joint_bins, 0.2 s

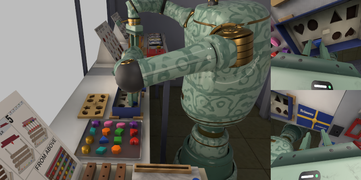R joints 122 66 -103 126 140 -112 66, 380 -282 1072, 0 0 -100, 50 -87 0, 36. L joints 86 19 -96 112 108 -102 94, 376 29 902, 1 0 -100, -52 -86 0, 27. Torso joints 325. Base. Camera 332 873 1367, 4 -90 -43, -100 -3 -1

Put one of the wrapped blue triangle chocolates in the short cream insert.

128 128 128 128 128 128 128 83 127 128 127 128 126 129 130 55 128 128 128 128
